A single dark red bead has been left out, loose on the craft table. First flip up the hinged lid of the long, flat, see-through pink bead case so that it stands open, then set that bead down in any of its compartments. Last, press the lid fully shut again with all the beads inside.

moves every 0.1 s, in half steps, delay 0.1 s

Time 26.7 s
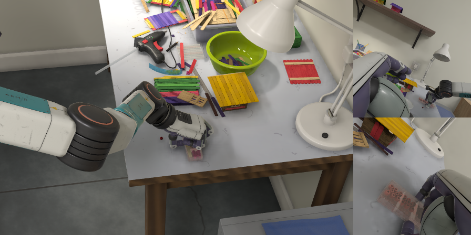C545 R518776504511599502598489515015t517524604i517573605m506534583r492531575l483531566e464692430 L386721533572525435430533436093t515510622i521397619m504395623r487394619l472398598e259699532

R502482499m500498496r500499496l501499496
R510484499m500499496r500499496l501499496
R518490499m501499496r500499496l500499496
R527496498m501499496r500499496
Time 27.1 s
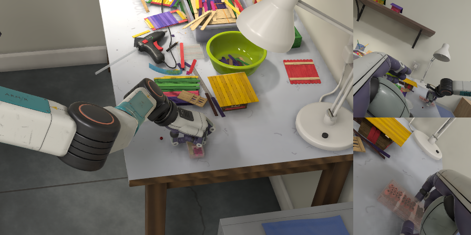C545 R519774504511599502598489515014t517524604i517573605m506533578r492529571l484530561e465691430 L386721533572525435430533436093t515510622i521397619m504395623r487394619l472398598e259699532

R533498499m500499496r500499496
R535498500m500499496r500499496l500501498
R534498501
R527500498m500500497r500500496
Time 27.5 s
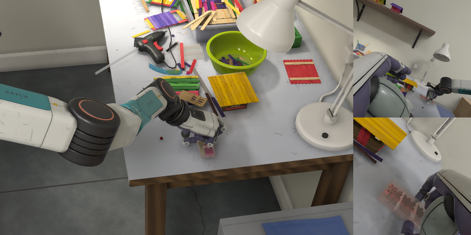C545 R526773504511599502598489515013t517524604i517573605m507531574r492528567l483530558e464691432 L386721533572526435430533436093t515510622i521397619m504395623r487394619l472398598e259699532

R518504497
R508510500
R502512499t500506499m500501498r500501497
R500508500
